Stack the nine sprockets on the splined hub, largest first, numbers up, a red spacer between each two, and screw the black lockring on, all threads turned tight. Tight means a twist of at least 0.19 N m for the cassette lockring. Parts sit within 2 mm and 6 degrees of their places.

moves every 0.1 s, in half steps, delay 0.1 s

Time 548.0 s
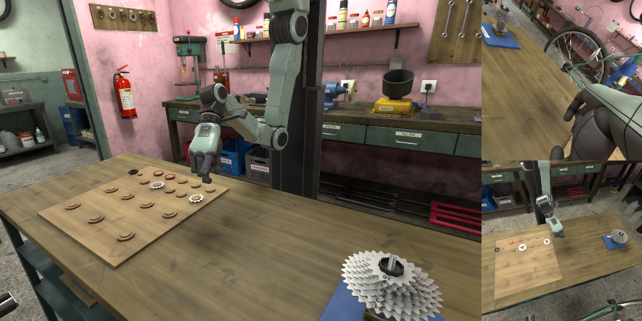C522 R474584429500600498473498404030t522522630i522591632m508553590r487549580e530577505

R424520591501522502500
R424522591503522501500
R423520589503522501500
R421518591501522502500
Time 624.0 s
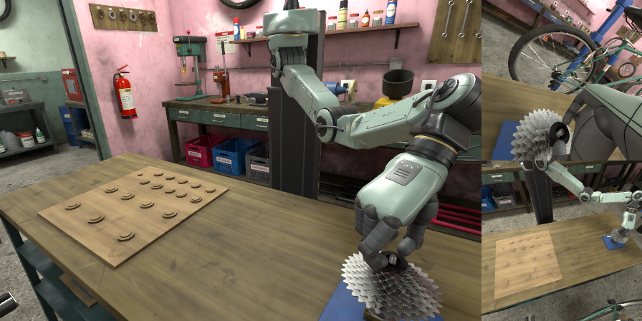C522 R556577330498600499407497464018t521530629i523581630m508554577r487551568e567545426

R500502500500530500500t503508497i501493497m500500499r500501499
R500502500500516500500
hold
hold
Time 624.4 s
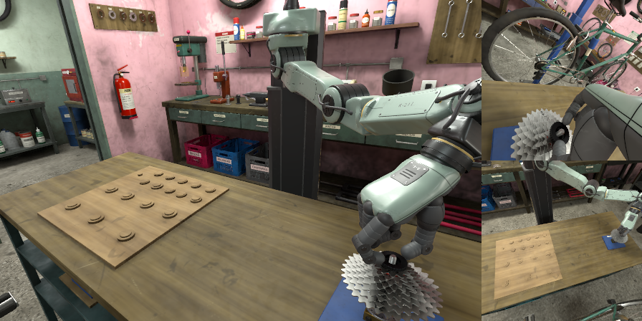C522 R556577330497600500401498485018t522530629i523581630m508554576r487552567e568532422

Rt502506498i501493498
Rt501503499i501497499
R499502498500488500500t500499500i500501500
R499502498500472500500
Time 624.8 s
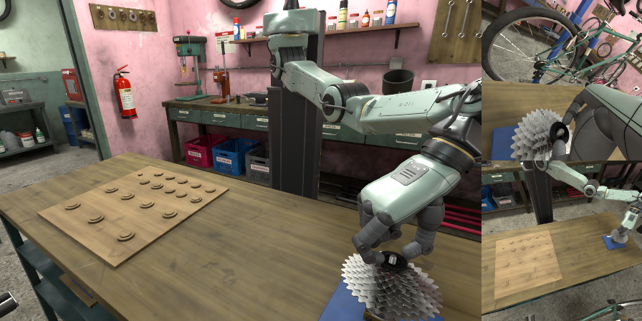C522 R556577330498600500401498484018t522530629i523581630m508554576r487552567e568531422

R499502498499462498500t500499500i500501500
R499502498501456497500t500498500i500501500
R497502499500450500500t500497500i500503500
R497502499500440500500t499496500i499504500
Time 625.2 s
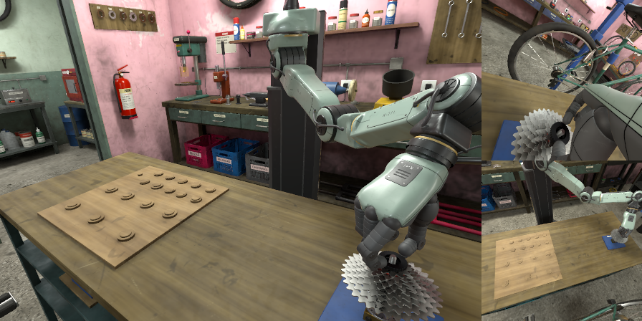C522 R556577330499600500410499456021t522528629i523583630m508554576r487552567e566546426

R497500499500430500500
R497498499500422500500t500499500m500499505r500498504
R497498499499420498500m500500507r500497508
R498500497499420498500t501501500m500500507r500497508
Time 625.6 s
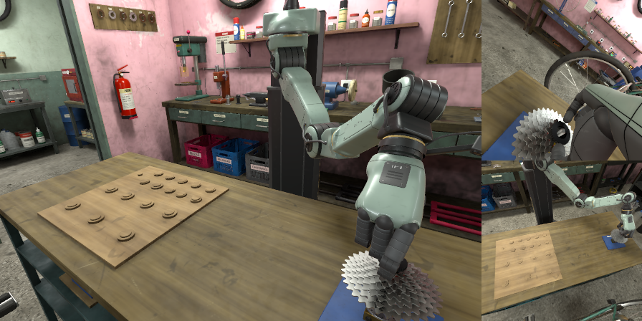C522 R556578330498600500440499420026t521525629i522587630m508554577r487552568e560560432

R498500497499420498500m499500507r500499507
R498498497499420498500m499499506r500499505
R498498497499420498500m500499505
R499500498501420497500
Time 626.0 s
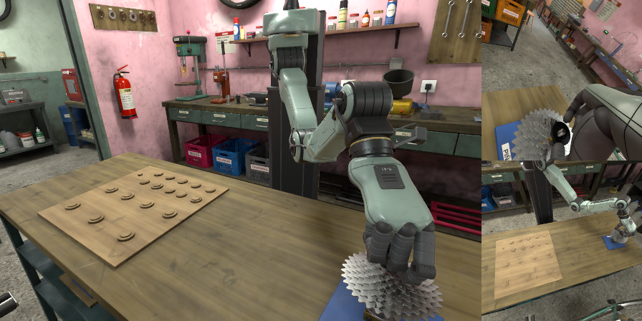C522 R555577329499600498497498400025t522526629i522587630m508553587r487549578e550564434

R499498498501422497500
R501498497501426497500
R501498497501428497500
R499498498501434497500
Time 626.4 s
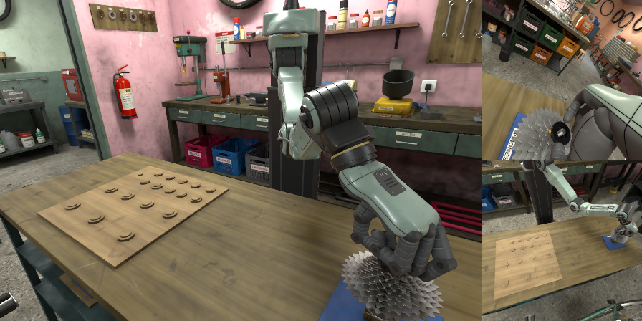C522 R556578329500600499559499419024t522526629i522587630m508552589r487548579e540557430

R499498498499448498500
R502498499499458498500
R503498501502460499500
R500498500502466499500
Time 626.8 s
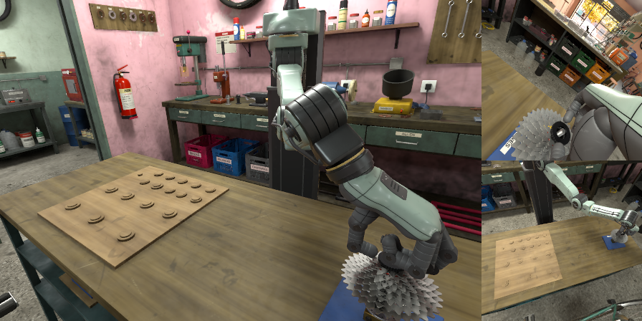C522 R556578328501600499586498449024t522526629i522587630m508552589r487548579e536543424

R499498498500472500500
R500500500500478500500
R501498502
hold
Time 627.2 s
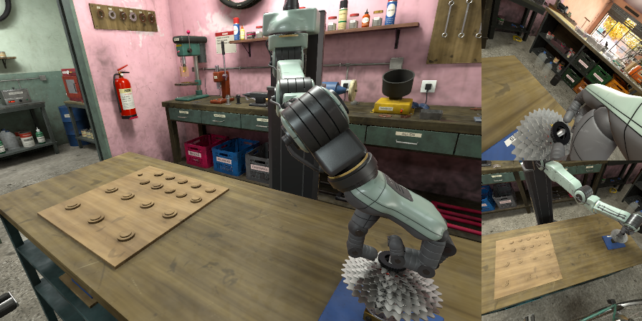C522 R556577328502600500594498467024t522526629i522587630m508552589r487548579e535526419

hold
Rt500501500i500499500
Rt500505500i501495500
hold
Rt500504500i501495500
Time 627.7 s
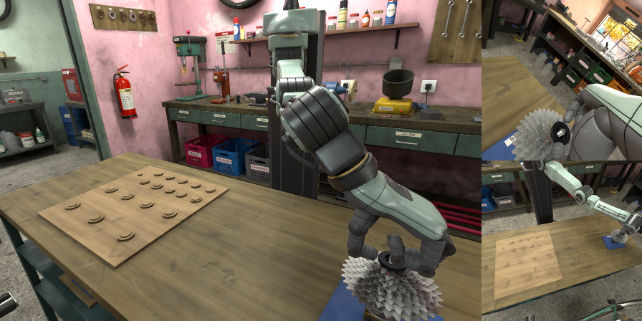C522 R556577328502600499594498466022t522528629i522585630m508552589r487548579e535526419

Rt500501500i500501500
Rt500500499i500497499m500500499
Rt500501498i500496498m500500497r500501498
R500500500500508500500t500502499i500495499m500500496r500500497
R497500499500518500500i501495499m500500496r500500496
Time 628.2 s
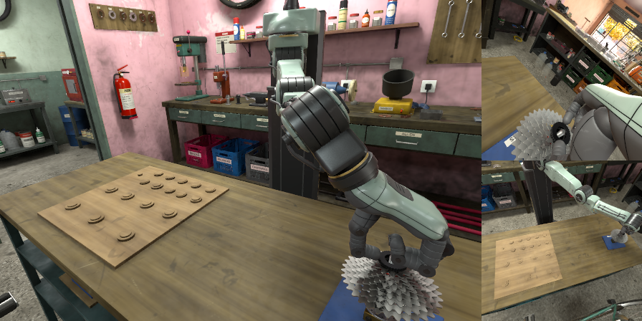C522 R556577328502600499594498466019t522530628i523583630m508552588r487548579e535526419

R498502501500526500500t501503499m500500496r500500497
R498502501500534500500t501504499i501495499m500500496r500501497
R498502501500538500500i501494498m500500497r500501497
R498502501500542500500t501505498m500500497r500501497
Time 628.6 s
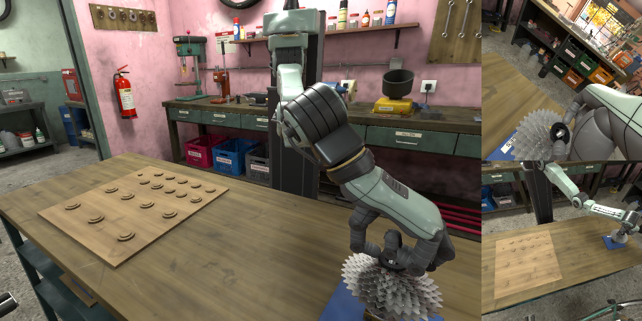C522 R556577328501600499584498446018t522530629i523582630m508553582r487549574e536540423

R498502501500550500500i501493498m500501497r500501497
R497502502500560500500t501507498i501492498m500501497r500501497
R498502504500568500500
R499504503500572500500t500507498i501491497m500500497r500501498
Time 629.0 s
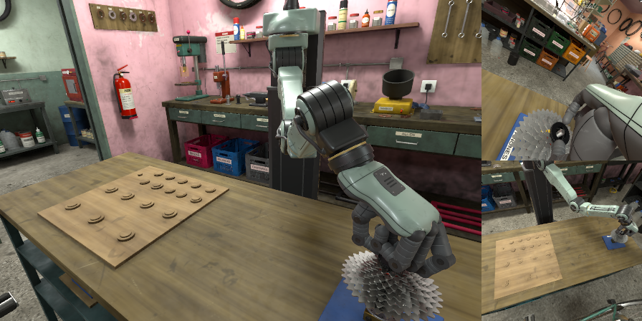C522 R556577328501600498561498421019t523530629i523582631m508553579r487550570e539555429

R499504503500572500500
R499504503501574502500
R499504503501574502500
R499504503501574502500
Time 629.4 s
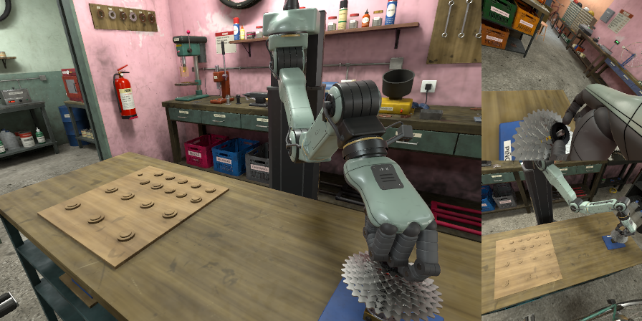C522 R555577329500600498503498400019t522530629i523582631m508553576r487551568e547564434

R499504503501574502500
R499504503501574502500
R501504504501572502500
R502504503501572502500
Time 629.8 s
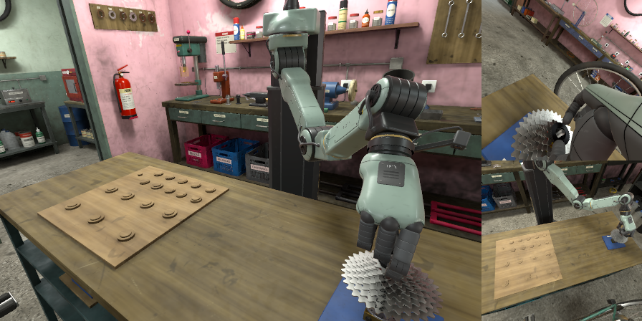C522 R555577329499600498449498414019t523530629i523582631m508553576r487551568e556563434

R501504502501572502500
R501504502501570502500
R501504502500562500500
R501504502500550500500
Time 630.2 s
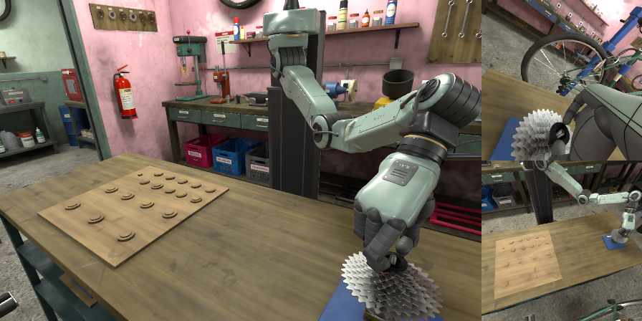C522 R556577330498600499412498452019t523530629i523582631m508553576r487551568e564552429

R501504502503544501500
R501504502503538501500
R501504502500530500500
R501502502500516500500
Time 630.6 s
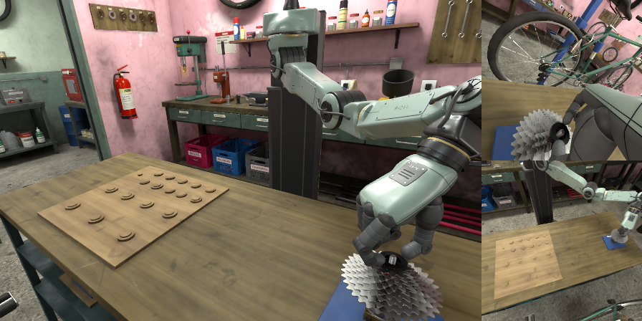C522 R556577330498600500402498479019t523530629i523582631m508553576r487551568e568536423

hold
hold
Rt500506498i501494498r500500499
R500504500t500502499i500497499
R500504500502486499500t500499500i500501500r500500501
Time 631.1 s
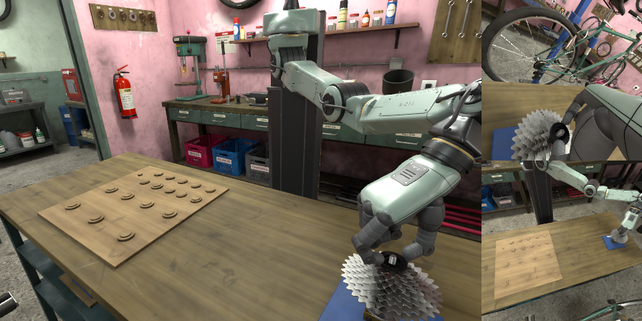C522 R556577330498600500401498486019t523530629i523582631m508553576r487551568e568531422

R500504500502472499500r500500501
R500502500500462500500t500498500
R499502498500456500500i500502500
R497500499500454500500t500497500i500503500
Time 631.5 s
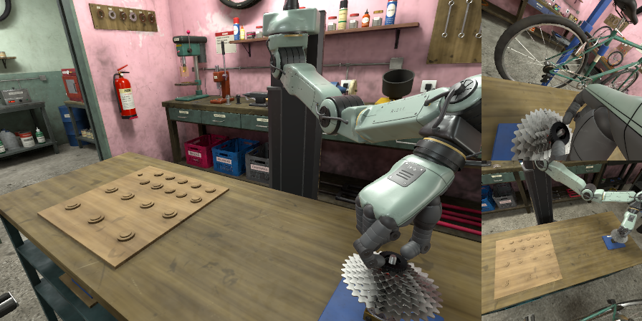C522 R556578330498600500405498469020t523529629i523583630m508553576r487551569e567542425

R497498499500444500500i500504500m500500501
R497500499499430498500i499502500m500499506r500498505
R497500499499422498500t499500500m500498509r500499506
R497500499500422500500m500499509r500499507
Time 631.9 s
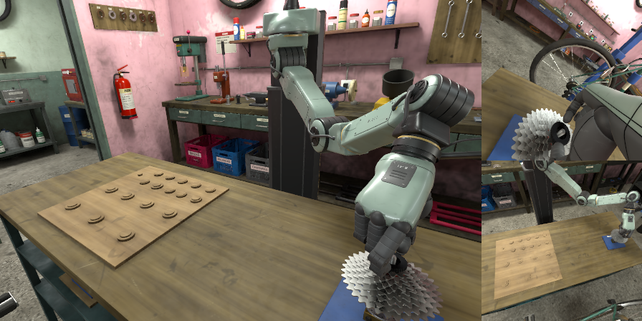C522 R556578330498600499427498431025t523526629i523586631m508553578r487551570e562557431

R499500498500420500500m500500507r500499506
R498500497499420498500
R498500497499420498500r500499503
R498500497501420497500m500501501
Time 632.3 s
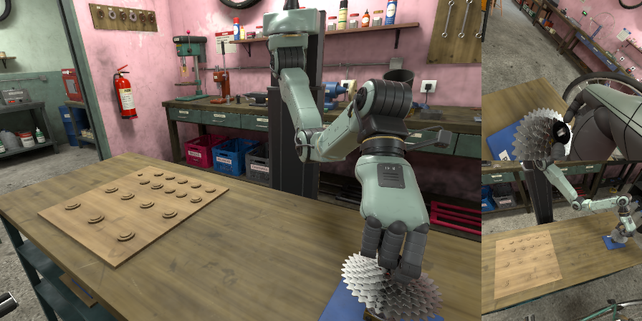C522 R555578329498600498480498402024t522526629i522586630m508552588r487549578e553564434

R501500497501420497500
R501498497501422497500
R501498497501424497500
R501498497501428497500
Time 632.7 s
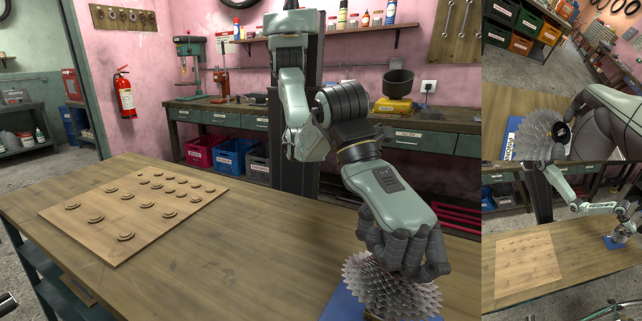C522 R555578329499600498540499408024t522526629i522586630m508553589r487548580e543560432

R501498497501434497500
R500498500501446497500
R500500500501456497500
R502500499502460499500
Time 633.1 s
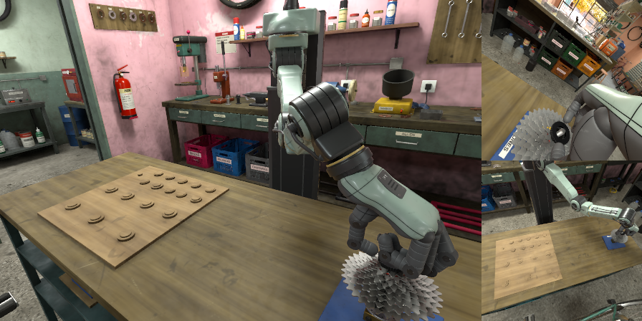C522 R556578328501600498579498438024t522526629i522586630m508553589r487548580e537547425

R502498499502466499500
R500498500500472500500
R500498500500478500500
R500498500
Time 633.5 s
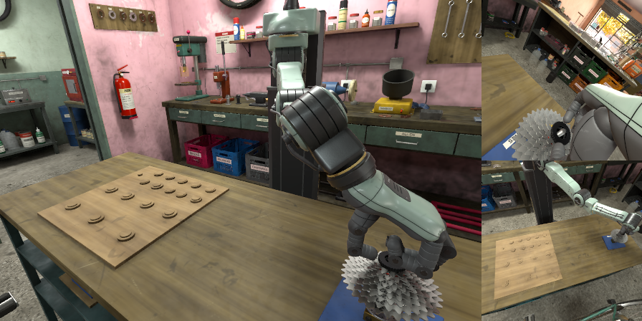C522 R556578328502600499592498462024t522526629i522586630m508553589r487548580e535531420

hold
hold
hold
Rt500503500i500497500
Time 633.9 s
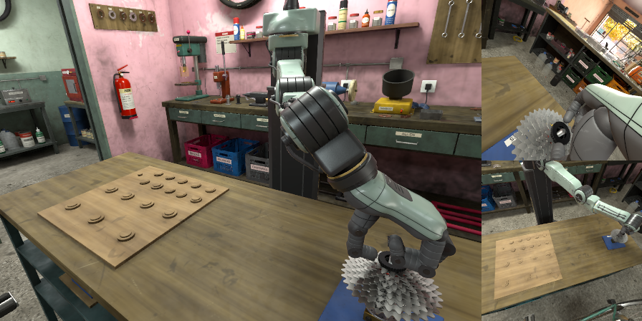C522 R556578328502600499594498466024t522526629i522586630m508553589r487548580e534526419

Rt500505500i500495500
Ri500495500
Rt500503500i501495500
Rt500502500i500500499
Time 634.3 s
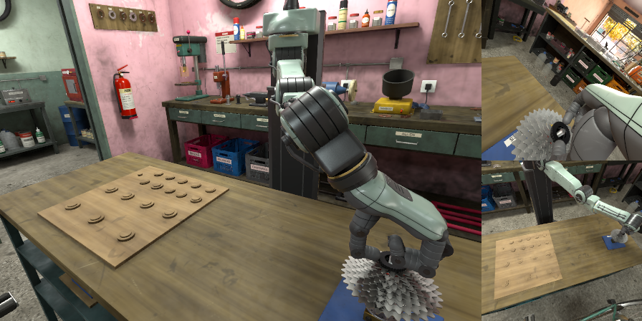C522 R556578328502600499594498466018t522531629i523582631m508553589r487548580e534526419

Rt500497500i500499500
Rt500500499i500496499m500500499r500500499
Rt501501499i501495499m500500497r500500497
R500500500500504500500t501503499m500500496r500500496
R498500501500512500500t500504499i501494498m500500496r500500496
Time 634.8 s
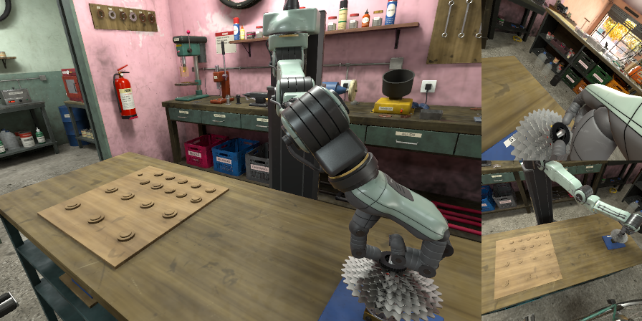C522 R556577328502600499594498466018t522530628i523581631m508553587r487548578e535526419

R497500502500522500500m500500496r500500497
R497502502500532500500t501505499i501493498m500500496r500500497
R498502501500536500500t501505498i501492497m500500496r500500497
R497502502500540500500t501506498i501491497m500500496r500501497
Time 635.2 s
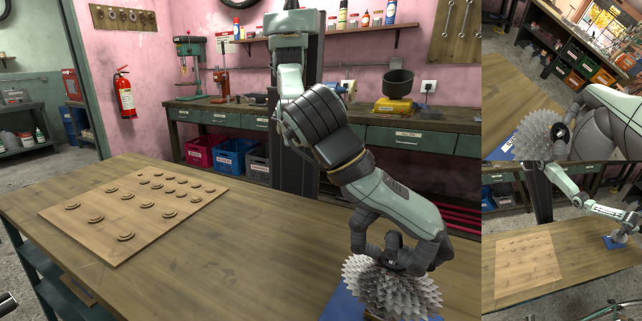C522 R556577328501600499586498448017t522531629i523581631m508553582r487548573e535539422

R497502502500548500500m500500496r500501497
R497502502500556500500
R498502504500564500500m500501498r500501498
R498502504500570500500
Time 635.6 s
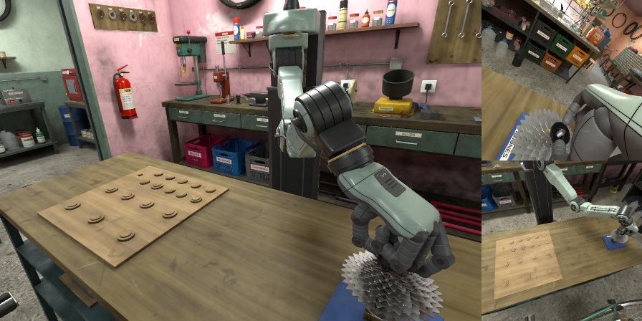C522 R556577328501600498560498420017t522531629i523581631m508553577r487549570e538554428

R498502504500572500500m500501499r500501498
R499502503500574500500
R499502503501574502500
R499502503501572502500r499501499
